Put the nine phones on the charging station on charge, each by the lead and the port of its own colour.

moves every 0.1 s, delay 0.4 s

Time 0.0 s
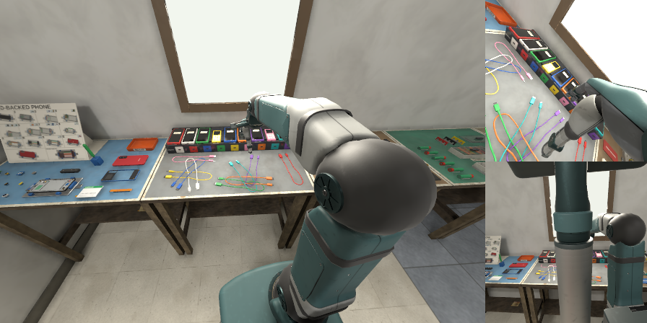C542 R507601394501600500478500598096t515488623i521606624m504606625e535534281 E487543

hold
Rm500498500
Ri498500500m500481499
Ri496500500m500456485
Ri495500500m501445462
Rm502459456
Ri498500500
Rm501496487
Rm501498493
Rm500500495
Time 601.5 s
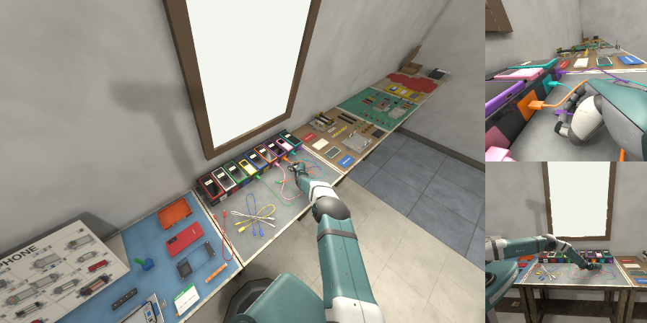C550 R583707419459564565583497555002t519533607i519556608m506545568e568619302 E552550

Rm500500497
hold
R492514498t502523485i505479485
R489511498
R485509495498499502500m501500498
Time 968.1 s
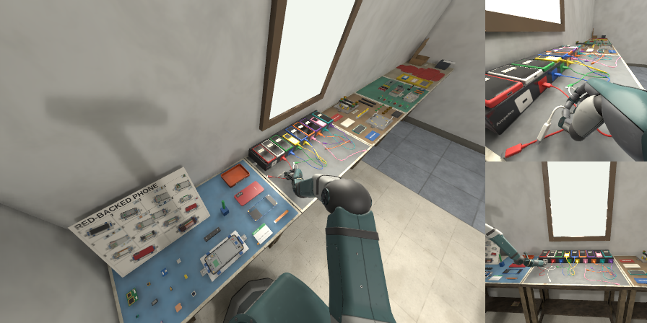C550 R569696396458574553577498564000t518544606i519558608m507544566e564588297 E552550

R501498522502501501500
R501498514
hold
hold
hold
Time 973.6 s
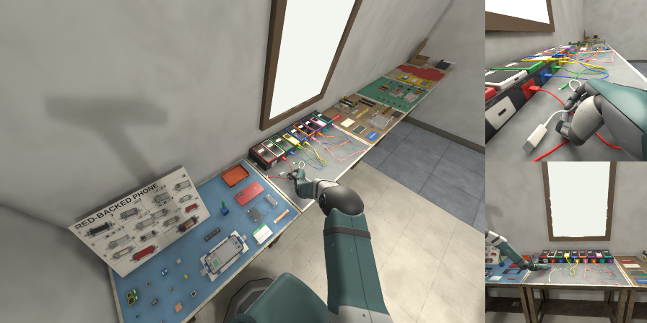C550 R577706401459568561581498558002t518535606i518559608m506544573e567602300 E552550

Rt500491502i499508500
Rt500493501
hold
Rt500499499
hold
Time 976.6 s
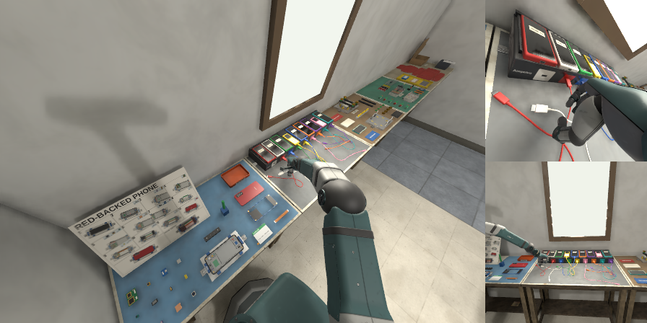C550 R572696399503600500509500600014t518526606i517567608m506543574e562592299 E552550

R500500500
hold
hold
R500500500500499499500t500501500i500499500
R498502501501494496500t500502499i500498499
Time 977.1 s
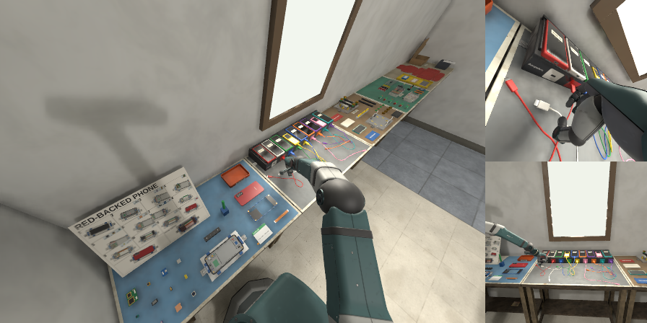C550 R571696399514599501493500600014t518526606i517567608m506543574e561591299 E552550

R495504502502489492500t500506498i501494498m500500498
R493505502503486490500t500501500i500499500m500500501
R492505502503486489500i500501501m500500501
R492505501504486489500
R492506501505487489500
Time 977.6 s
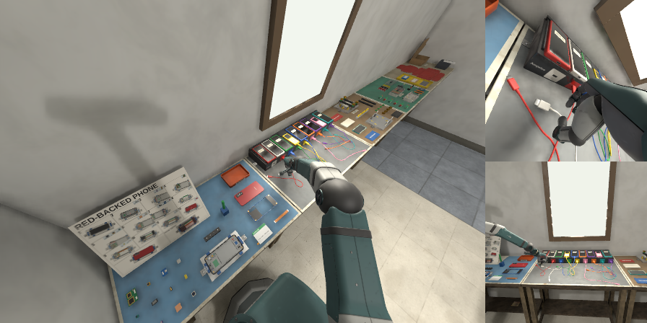C550 R570697399519598504486499599011t518529605i518565607m506543573e560592299 E552550

R492507502505487489500
R492509502505488490500
R493512502504492493500
R495514501502496497500
R497513501501499499500
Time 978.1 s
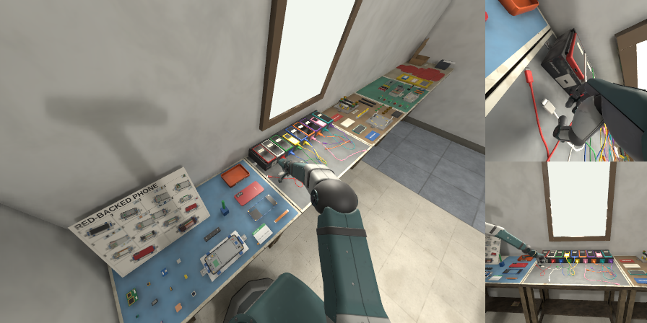C550 R567700401537591519459497591012t518528606i518566608m506543574e558593300 E552550

R499511500
R499509500
R500507500500500500500
R500504500
hold
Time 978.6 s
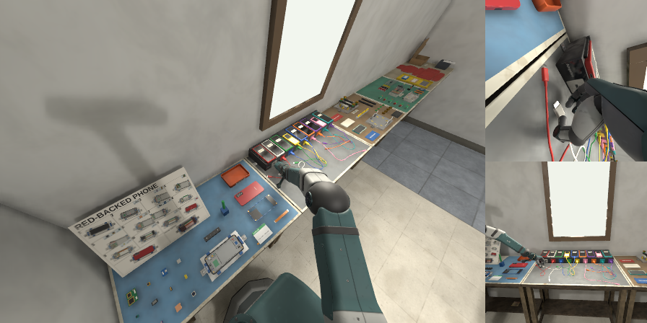C550 R565705402540588524454497589012t518528606i518566608m506543574e557598301 E552550

hold
Rt500504501i500495500
R500504500
R500507500
R500509499t501503500i501495500
R501510499
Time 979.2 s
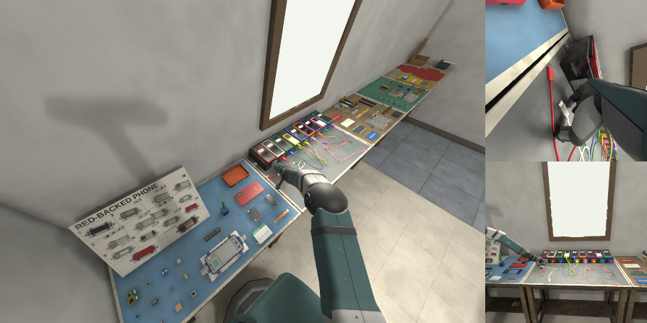C550 R565707402540588524454497589009t517529606i518564608m506543574e557599301 E552550

R501512499
Rt501498500i500500501
R501513497t502505498i501494498m500500499
Rt502512495i502488494m500500497
R501513497t503518492i503483491
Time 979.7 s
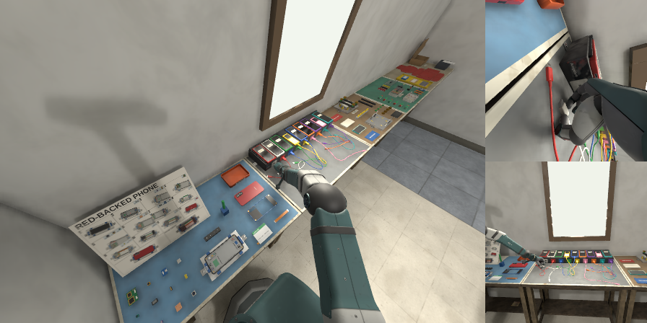C550 R565707403540588525454496589005t516532606i518561607m506543574e557600302 E552550

R501513497m500500497
R501514497t503518491m500500497
Rt503518491i502483491m500500497
Rm500500497
hold
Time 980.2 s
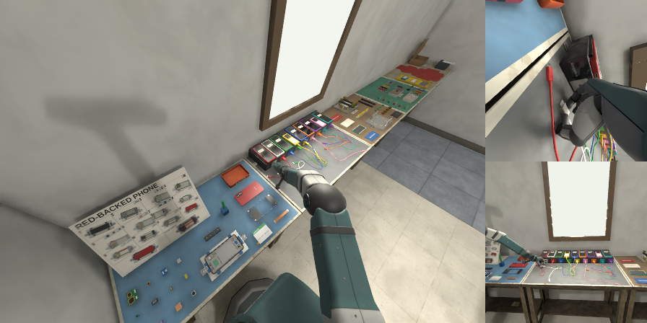C550 R565707404540588525454495589004t516533605i520560606m506543571e556601302 E552550

R500502501500500500500t504517491m500500497
R501503499498501501500
R501505497496502502500m500500497
R502503496494503503500
R503500496495503503500
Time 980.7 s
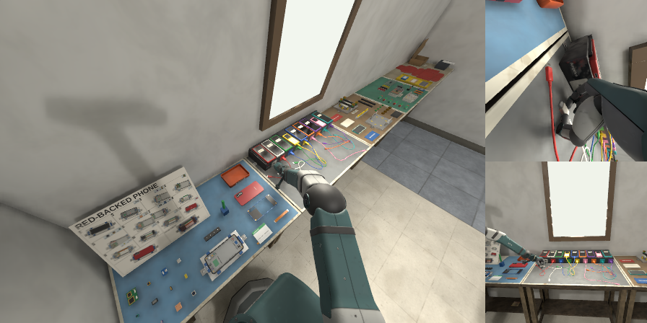C550 R564707403539588525455495589004t516533606i519560607m506543566e556600302 E552550

R503499498497502502500m500501498
hold
Rt502514492i502487492m500501499
Rt501509495i501490495m500501499
Rt501507496i499492496
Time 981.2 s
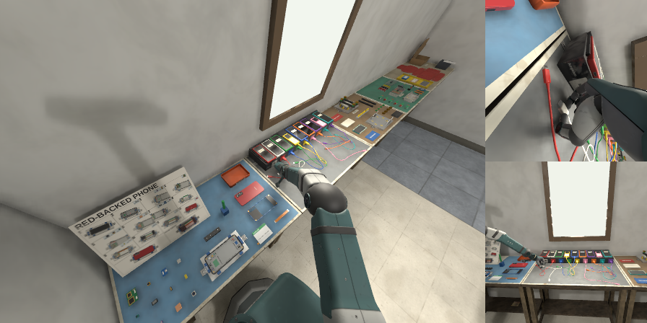C550 R565707402537591518459499591004t517533606i519560607m506544563e557600301 E552550

R500501500499501501500t501509495i497491495
R501500501498506505500t501506497i499493496
R502499502496511509500
R502499503495514512500
R501499503496514512500m500500501
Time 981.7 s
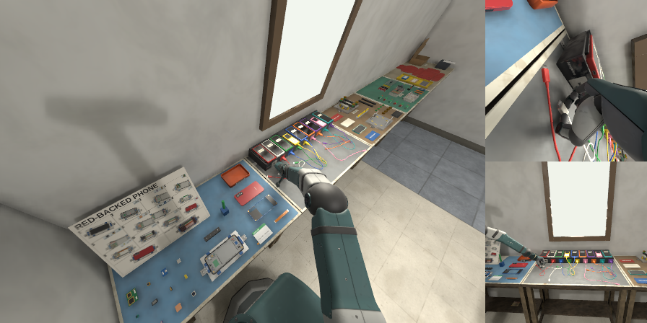C550 R565707402536592517459499591004t517533606i519560608m506545562e557600301 E552550

R501499503497515512500
R501499503497515512500
R501499502498515511500
R502500502499515511500
R502499502500516511500
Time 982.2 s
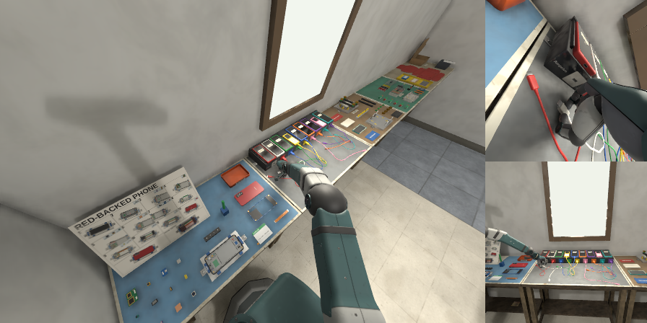C550 R565707403520598504482499598005t517533606i518560608m506545563e558603302 E552550

R502500502500516511500
R501499502501516511500
R501500501502516511500
R501500501503516511500
R501500500504515511500
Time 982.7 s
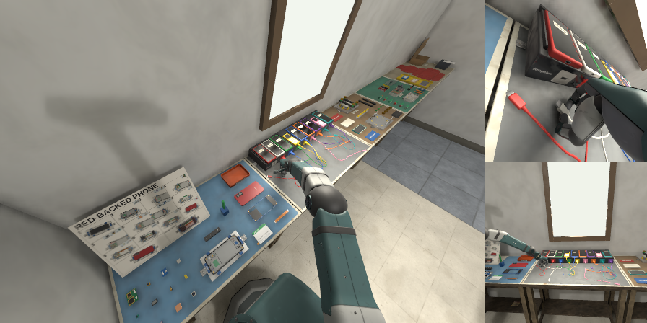C550 R565706404500600500510500600005t517533606i518560608m506545563e559605302 E552550

R501500500505515511500
R501501500505515511500
R500501500505515511500
R500501500506514511500
R501501500508514511500t499506497
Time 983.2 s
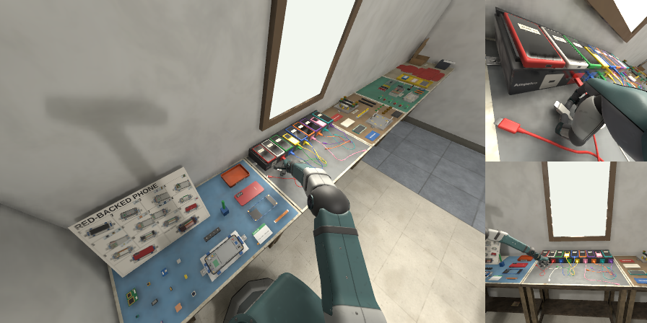C550 R565706405480598509537499593005t517533606i518560608m506545563e560603302 E552550

R501501500508513512500
R501500500509513512500
R501501500510512512500i501492496
R501501500511511511500t501507497i502491495
R500502500511510511500
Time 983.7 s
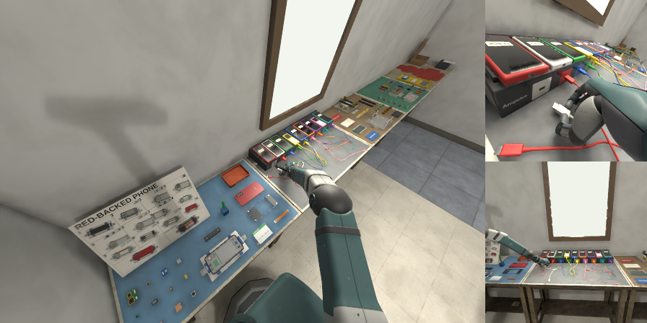C550 R564706406465590527559499580005t516533606i518560608m506545563e561602301 E552550

R500504500512510511500t501506497
R500506499513509511500t501508496i501490494
R500505499509505507500t501510495i501489493
Rt501512494i502487492
Rt502513493i503485491
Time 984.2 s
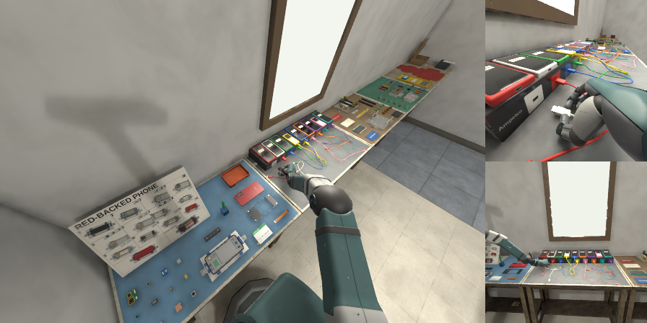C550 R564707407455572553575499566005t516533606i519560608m506545563e561604302 E552550

Rt502515492i504484490
Rt502517490i504482488
R500505500t502518489i503481487
R500507500i504481487
R500507500499500500500
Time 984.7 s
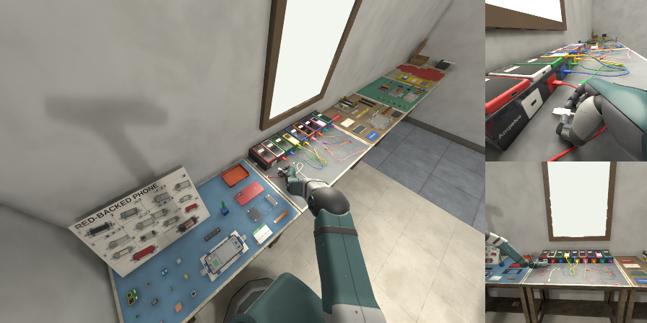C550 R564707407454567559577498563005t516533606i519560608m506545563e561606302 E552550

hold
hold
R500500500498499499500t501519489
R500498500497498497500i503480486
R501494500497498497500t502519488
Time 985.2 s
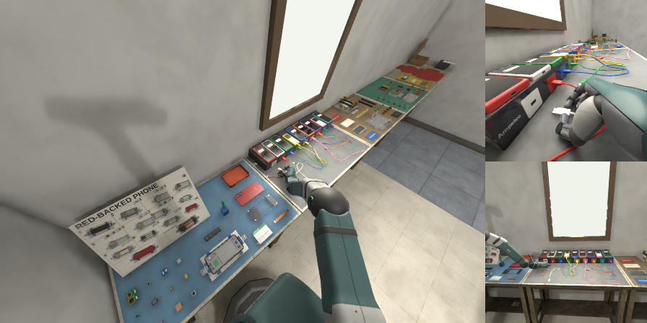C550 R564707407454566559578498563004t517533606i519560607m506545563e561606303 E552550

R502487499497498497500t502517490i503482488
R504478500t501514492i502485490m500500499
R508474502500501499500t501510495i502488493m500500498
R518480509500503500500t501508496i501490494m500500499
R526490514500504500500
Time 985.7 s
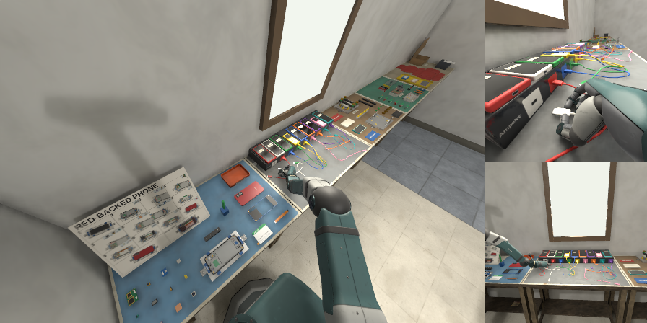C550 R564705407455571555576498565004t516534606i519560608m506545563e561602301 E552550

R519497511m500500501
R508499505
hold
hold
hold
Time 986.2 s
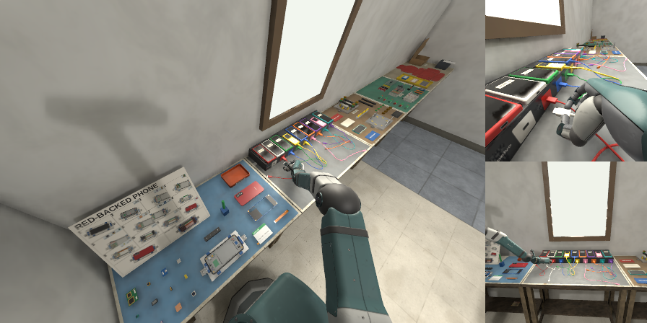C550 R572697411457571556578498562005t515533607i518560607m506545562e564600300 E552550

hold
B496500500
B483500500
B467500501
B455500502
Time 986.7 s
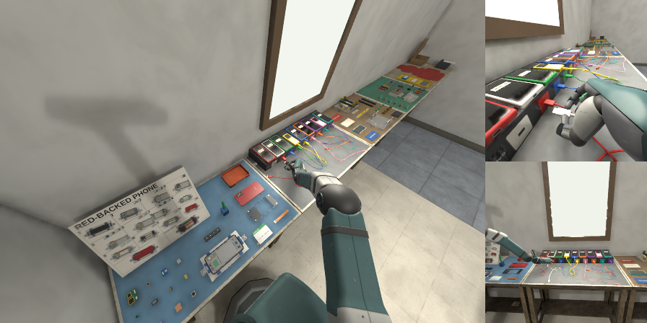C550 R573697411457571556578498562005t515533607i518560607m506545562e565600300 E552550

B454500502
B462500501
B478500501
hold
hold
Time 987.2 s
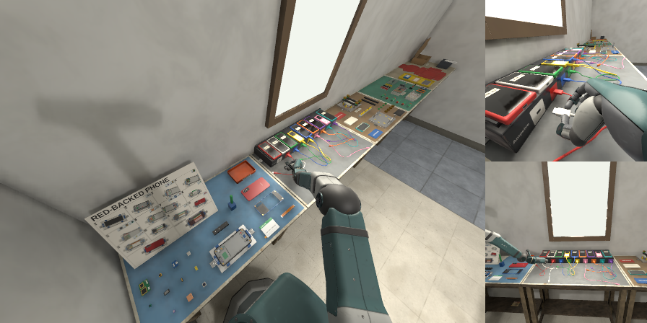C550 R573696411457571556578498562005t515533607i518560607m506545562e565600301 E552550

hold
hold
R499499499
hold
hold
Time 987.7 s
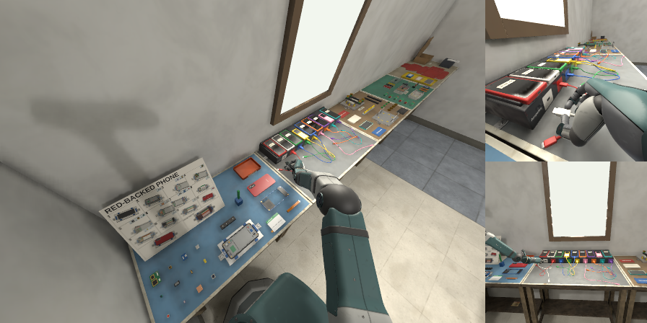C550 R573697411457571556578498562005t515533607i518560607m506545562e564600300 E552550

hold
R512498513504503503500
R522499525507506505500
R517511525505505504500t501510495i502489494
R506519517503502502500t502512493i503487492
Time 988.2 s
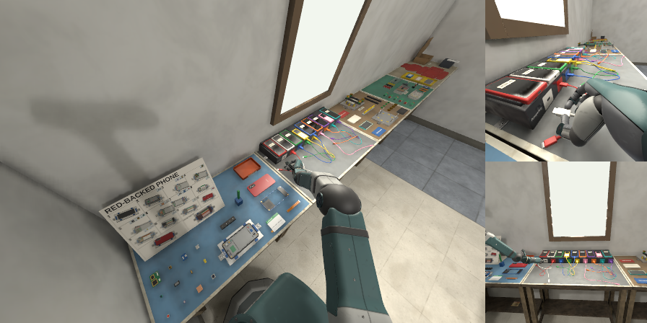C550 R573697411457571556578498562005t515533607i518560607m506545562e565600300 E552550

R500516508t502514492i503485491
Ri502486491
Rt501509495i499491494
Rt501508496i499491495
hold
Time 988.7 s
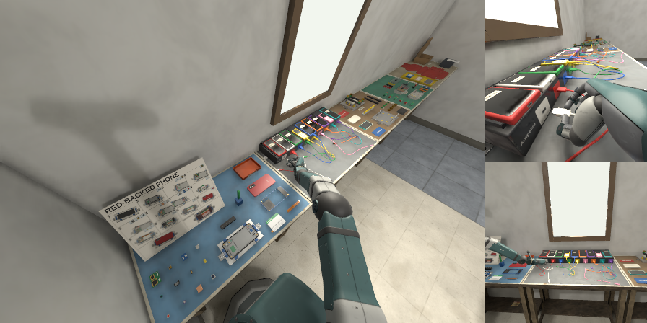C550 R579702421457565563582498557004t515533606i521559608m506545562e567615302 E552550

Ri501490494
hold
hold
hold
hold
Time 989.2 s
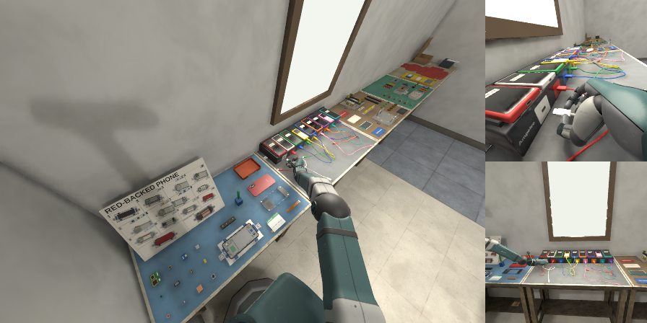C550 R579702421457564564582498557004t515533606i519560608m506545562e567615302 E552550

hold
R504503499498500499500
R507507499496500498500
R508509499496499498500
R507509500497499498500
R505509499
R502507500499500499500
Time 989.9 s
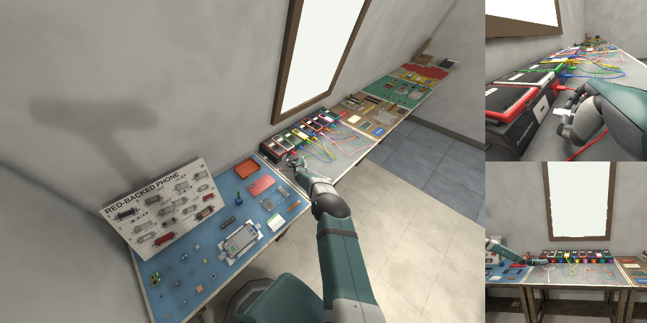C550 R580703421458567562582498557005t515533606i518560608m506545562e567616302 E552550

hold
R500501500
hold
Rt502509495i502489494
Rt502508496i502491495
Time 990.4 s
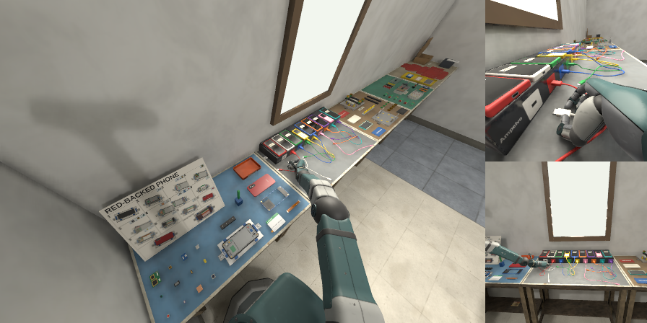C550 R582707421459569559581498558005t515533606i518560608m506545562e568620302 E552550

Rt501503499i501497499
Rt500499500i500501500
Rt499496501i499503500
Rt499495500i499504500
hold
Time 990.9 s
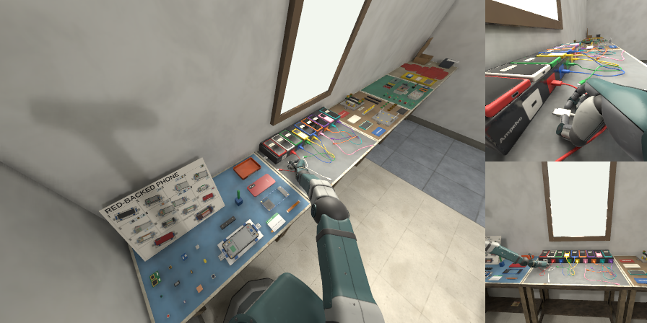C550 R582707420459569559581498558005t516533606i519560608m506545562e568620302 E552550

hold
hold
hold
hold
Rt499498501
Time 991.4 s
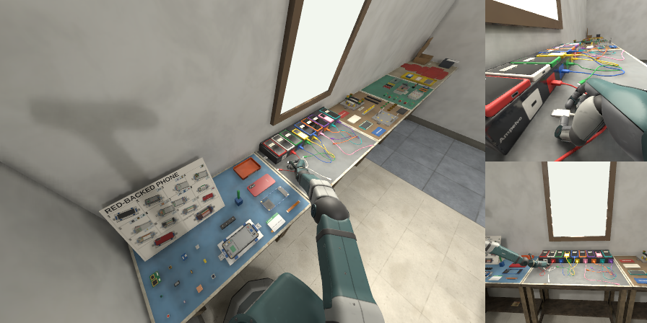C550 R582707420459569559581498558011t516529606i518564608m506545562e568620302 E552550

hold
Rt498498501
hold
hold
R498501501
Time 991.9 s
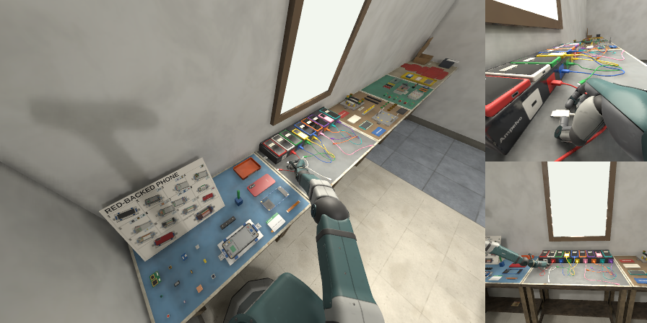C550 R582707421459569559581498558011t515529606i518564608m506545562e568620302 E552550

R497501502500499500500
R496502503
R498503502
hold
Rt499498502
hold
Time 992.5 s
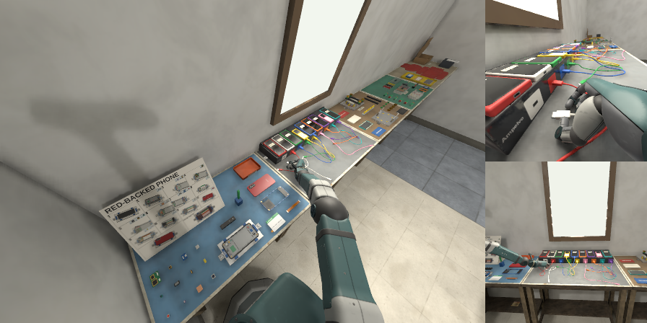C550 R581707421459569559581498559011t514529606i518564608m506545562e568621302 E552550

hold
Rt503503501i501495500m500498512
Rt503504500
Ri500495500
R501502501t501501500i499500500
R501504501t501506497i501493496m500501500
R501507500t502514493i503486492m500500498
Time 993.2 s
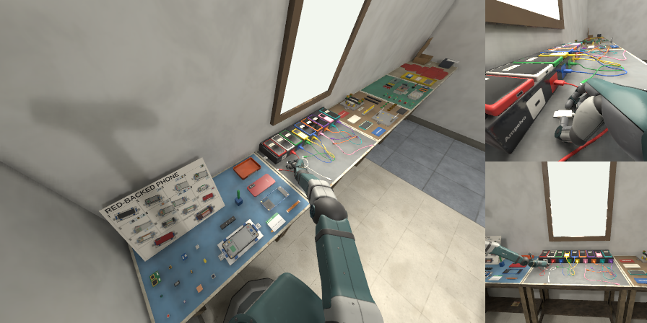C550 R581707421459570559581499559006t517531606i519560608m506543572e567621302 E552550

R501509500t502519489i504481488m500500497
R500510500500500500500t501519490m500500497
R500511500m500500497
R500512499i503481489m500500497
R500513499m500500497
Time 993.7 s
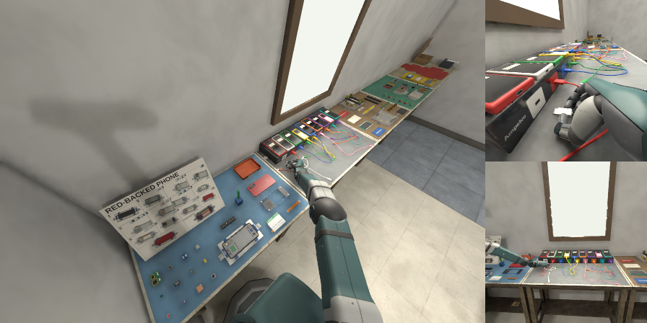C550 R581708422459569559581498559004t519532606i519559607m506543570e568623302 E552550

hold
R500514499m500500497
hold
hold
R501514499502502503500t501523486i504478485m500501498
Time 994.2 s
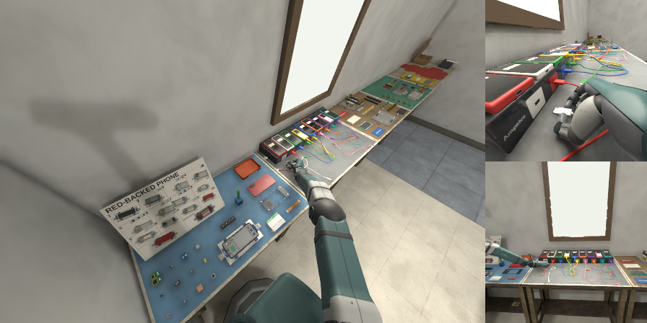C550 R581708423459569560581497559004t520532606i519559607m506543566e567624302 E552550

R501514499505504506500i504477485
Rt501524485m500501499
R500514499m500501499
R499514499499501502500t501525484i505477484
hold
hold
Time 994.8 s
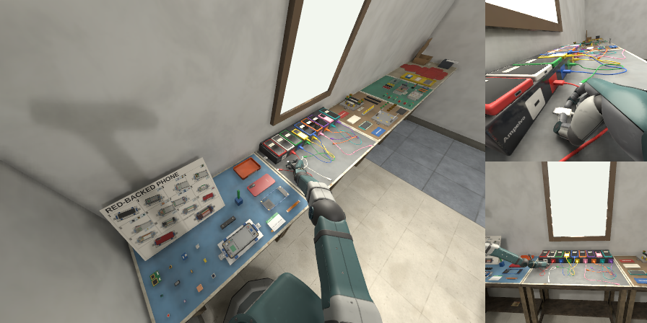C550 R581708423458564565583497556004t520532607i519559608m506544563e568625302 E552550

hold
R498514498
hold
hold
hold
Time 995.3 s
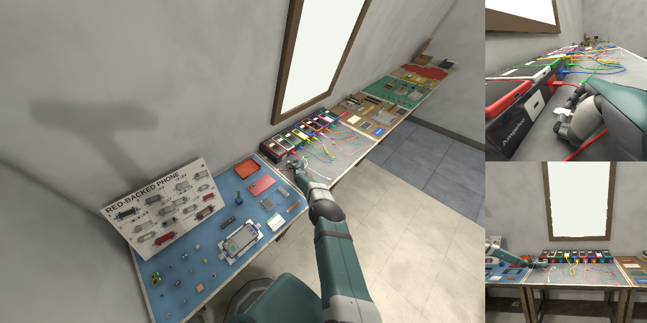C550 R582707423458563565583497556005t521532608i519558607m506545562e568625302 E552550

R498510498496499500500
R498507498494498499500t500525483i504479485
R498503498493498499500
R498499497494498499500t500524484i504479486
R494493497498499500500
R491489496501500501500
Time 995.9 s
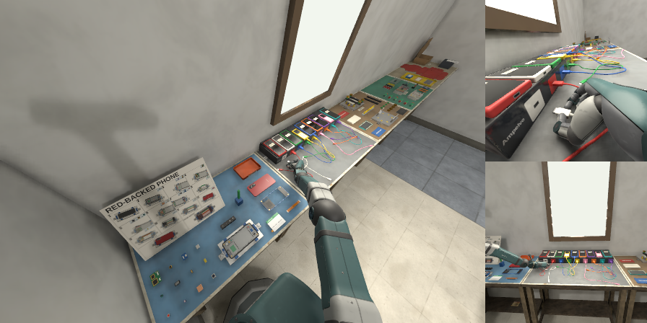C550 R581707422459566562582497557005t521532608i519558607m506545562e568624302 E552550

R493490498t500520488i504481488
R496496499501500501500t500516491i503485491m500501499
Rt499511493i502488493
R500500500i502489494
Rt499511494
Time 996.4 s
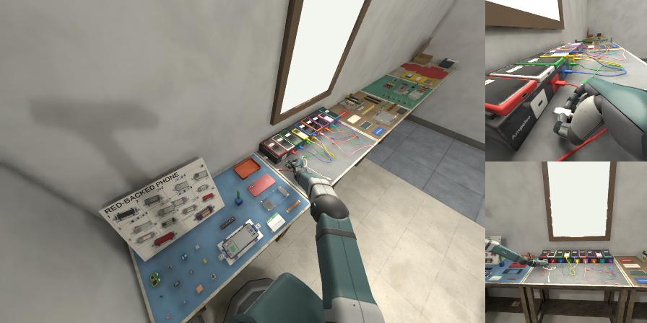C550 R579704420458568559581499559005t520532608i518558608m506545562e567617302 E552550

hold
Ri502489493m500499501
hold
hold
hold
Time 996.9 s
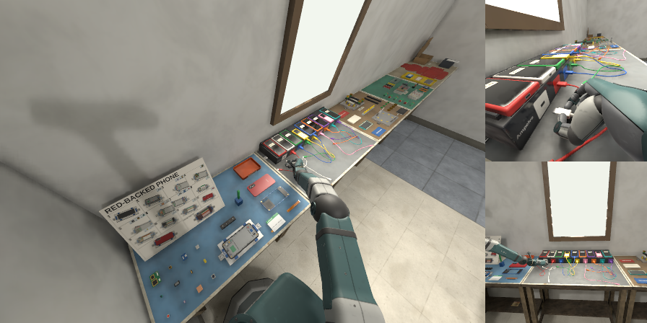C550 R578704420457568560581499559005t520532608i518558608m506546561e567617302 E552550

hold
R500500500
R498498504501499499500
R497495507t500510495i502490494
R496494509502498498500t500509495
R496493508502498498500
